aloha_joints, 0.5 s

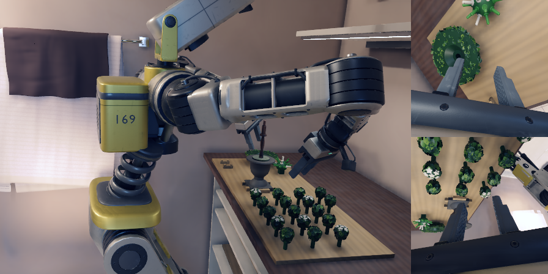R joints 113 50 -124 106 -44 58 103, 389 -129 947, -21 53 -82, -93 -36 0, 39. L joints 106 63 -118 115 -115 65 -3, 479 302 907, 43 10 -90, -79 -44 -43, 46. Torso joints 387. Base. Camera -163 -886 1255, 33 91 -25, 94 -33 6
[1.843, 1.103, -2.058, 2.008, -2.014, 1.129, -0.054, 0.42, 1.970, 0.866, -2.167, 1.856, -0.761, 1.004, 1.800, 0.36, 0.387, 0.000, 0.000, 0.000]

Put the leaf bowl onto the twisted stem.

[1.705, 0.968, -2.140, 1.893, -2.308, 1.183, 0.260, 0.42, 1.970, 0.867, -2.167, 1.857, -0.762, 1.003, 1.800, 0.36, 0.387, 0.000, 0.000, 0.000]
